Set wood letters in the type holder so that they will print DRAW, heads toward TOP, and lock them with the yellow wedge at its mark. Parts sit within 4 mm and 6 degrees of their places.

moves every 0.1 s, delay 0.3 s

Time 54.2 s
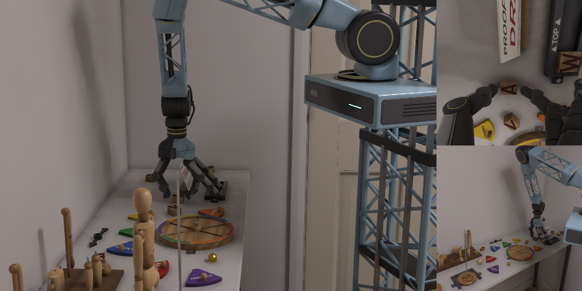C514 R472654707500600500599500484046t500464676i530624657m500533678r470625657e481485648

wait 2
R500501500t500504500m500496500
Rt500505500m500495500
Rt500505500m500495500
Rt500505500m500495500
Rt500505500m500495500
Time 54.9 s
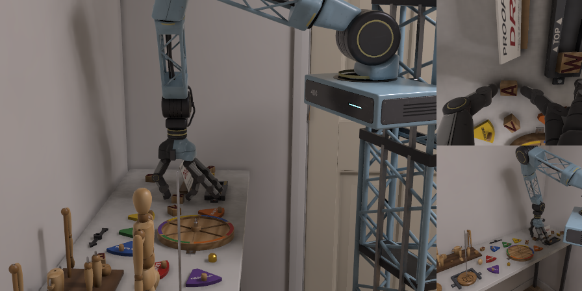C514 R472654707500600500599500484045t500465676i530624657m500533678r470625657e481485648

Rt500502499m500498499
Rt500504499i500497503m500493498r500498502
Rt500506498i500493506m500489497r500494505
R501496500t500507498i500493506m500488497r500492507
R503489501t500508498i500492506r500492507
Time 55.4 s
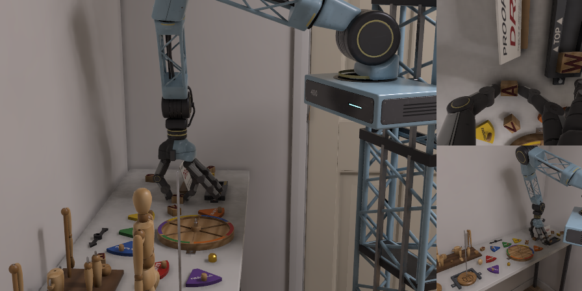C514 R472654707500600500599500484034t500470676i530624657m500527678r470625657e481486648

R510476505500500499500i500492506m500489497r500492506
R521465509500499499500i500492506r500492506
R537464514500498498500t500508498i500492505r500492505
R550470519500497497500i500492505r500492505
R551483527499497497500i500492505e509485525
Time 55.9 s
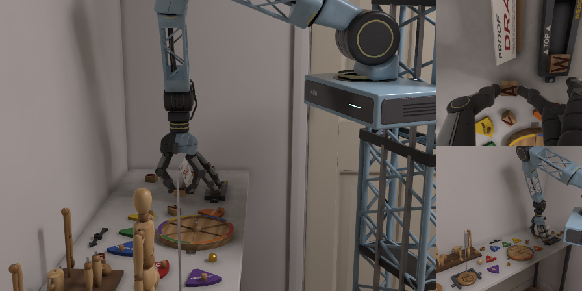C514 R475647709500600500599500484031t500471676i530614665m500526678r470614666e483481648

R544495534499497497500i500492505r500493504e502499531
R531508532500497497500i500492505r500494504e497511530
R517515525500498497500e494517524
R507519513e492519516
R502519505i500499500r500500499e493516510
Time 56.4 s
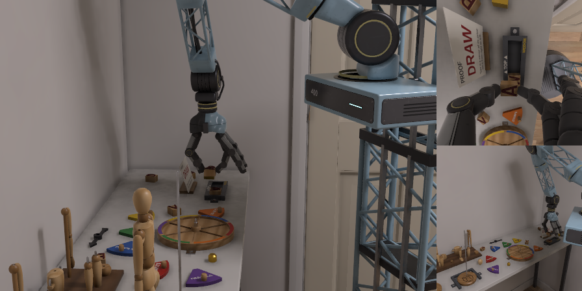C514 R498637722504600499599496489031t500471676i530602673m500526678r470604672e489470659

R500513501
R500506500
Ri500498500r500496502
Ri500497501r500494503
hold
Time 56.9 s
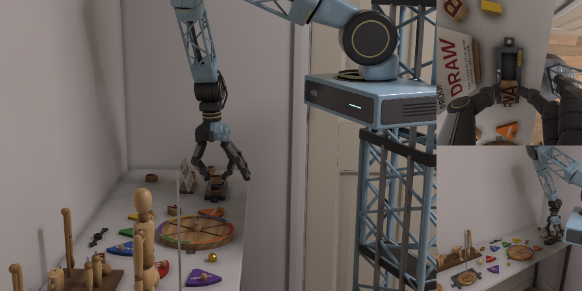C514 R501646727506600499599494491031t500471676i530598675m500526678r470601674e486478668

hold
hold
R500503499500501500500
R501505498500502500500
R501508498
R500509499
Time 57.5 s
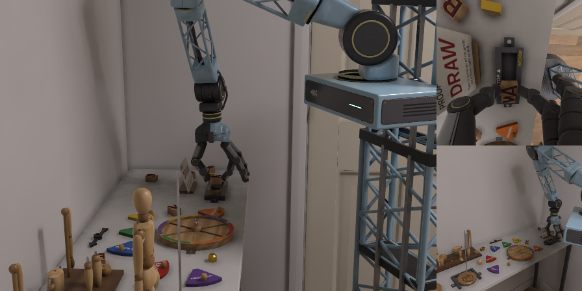C514 R501646727506600499599494491031t500471676i530595676m500526678r470596676e486478668

R499508500
R499506500
R499503499
R499501499
R499501499500500502500
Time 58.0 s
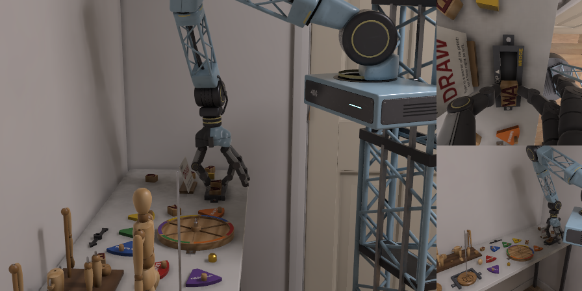C514 R501650727506600499599494489031t500471676i530595676m500526678r470595676e485481669

R501503499500500503500
R501503499501500504500
R502503499501500504500
hold
hold
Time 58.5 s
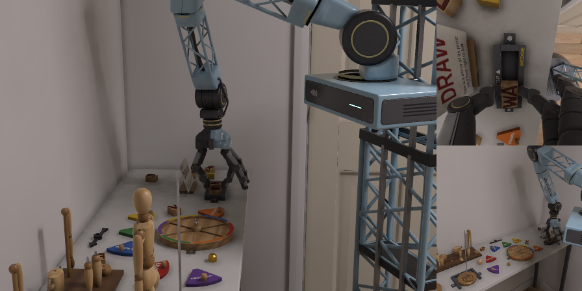C514 R501651726504600499599496489031t500472676i530595676m500526678r470595676e485481671

hold
Rt500504499m500494498
R500501500t500499500m500499500
Rm500501500
Rt500499500
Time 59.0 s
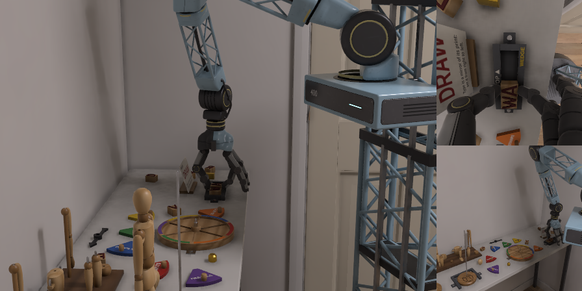C514 R501652726501600500599500489031t500472676i530595676m500526678r470595676e486480674

Rt500499500m500501500
Rt500499500m500502500
Rt500495500i500502499m500507501r500502499
R500500500t500494500i500515492m500508501r500515492
R501496500i500520489m500509501r500519489
R502490502501501500500t500498500i500520488m500508500r500519489
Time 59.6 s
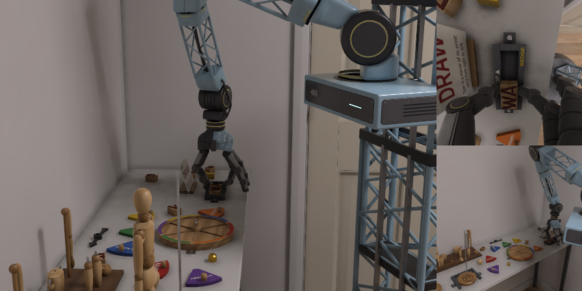C514 R501652726501600500599499489035t500469676i530595676m500527678r470595676e486480674

R505480510503503500500i500516489m500502500r500515489
R510474520505505499500t500501500i500511491m500498500r500511491
R514480535509507498500m500497500r500508493
R512489547512509498500i500504496
R504496555514511497500e491516498
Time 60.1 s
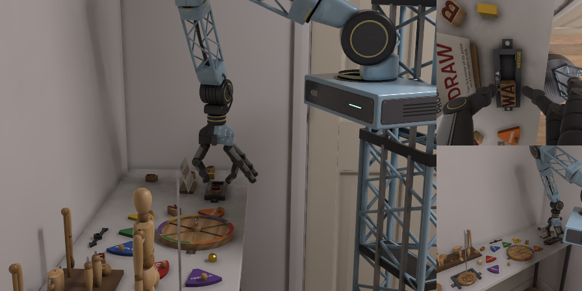C514 R502646729501600503599500486049t500464676i530619662m500536678r470618663e488476673

R495500557515512496500e484528491
R486501552514511495500r500501499e478538479
R481501547513510495500e476546472
R480501545513509495500e478550473
R481501544512509495500e482549481
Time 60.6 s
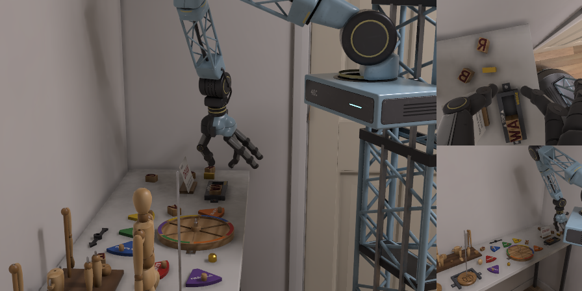C514 R505642756508597524595500468046t500465676i530624657m500534678r470624657e486479673

R484502540511508495500e486547487
R489505532509506496500e490541492
R494508521506504498500e493536495
R498511511503502499500e496524498
R499512504e498514501
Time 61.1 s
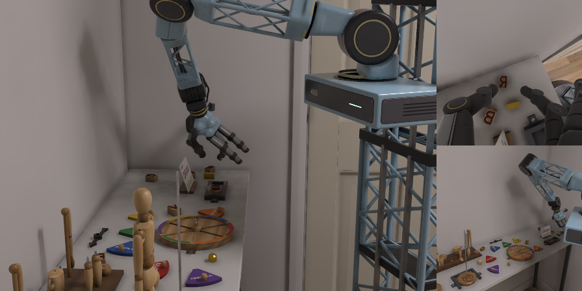C514 R496642779522589540588499453046t500465676i530624657m500534678r470625657e476504663

R500509500501500500500
R500504499
hold
R500500500
hold
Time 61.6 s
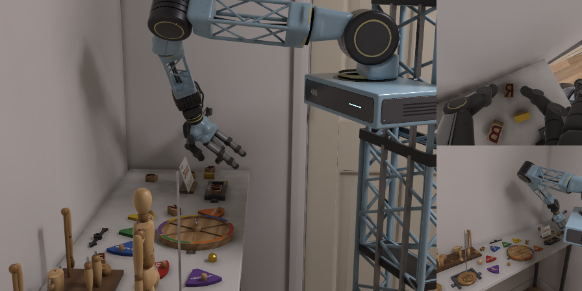C514 R495647784525587543587500450046t500465676i530624657m500534678r470625657e474516662

hold
R500500500
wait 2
R500503500
R500506499
R500512499
R500516498
R500514499
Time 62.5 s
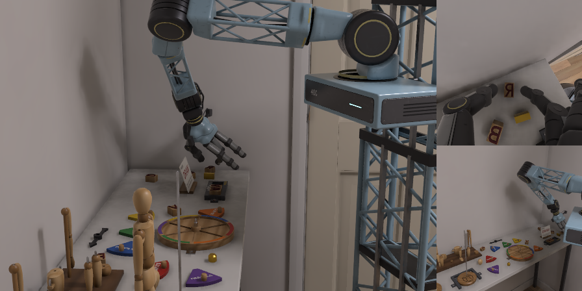C514 R495648784525587543587500450046t500465676i530624657m500534678r470625657e474517662

R500509499
hold
R501501500
R500500500
hold
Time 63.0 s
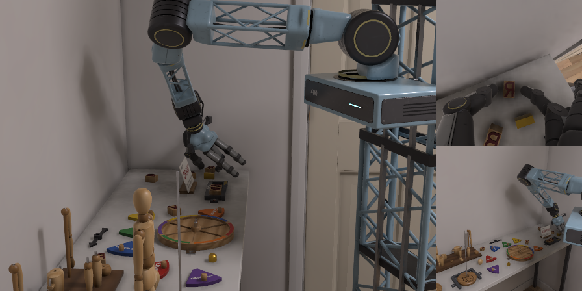C514 R495654783525587543587500450046t500465676i530624657m500534678r470625657e473521663

R500500500
hold
hold
hold
Rt500504500m500496500
R500501500t500507500m500493500
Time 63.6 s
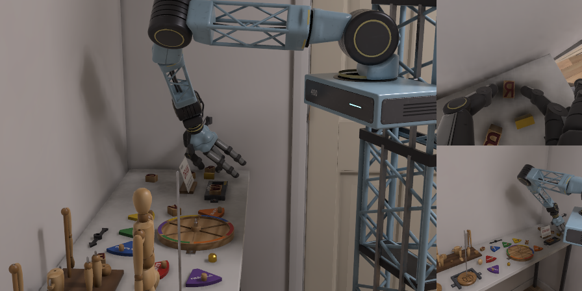C514 R495655783525587543587500450046t500465676i530624657m500534678r470625657e473521663

Rt500510500m500490500
Rt500512500m500488500
Rt500502499m500497499r500500501
Rt500505499i500496503m500492498r500496504
Rt500502500i500501500m500498500r500500501
Rt500504500m500496500
Rt500501500i500502499m500499500
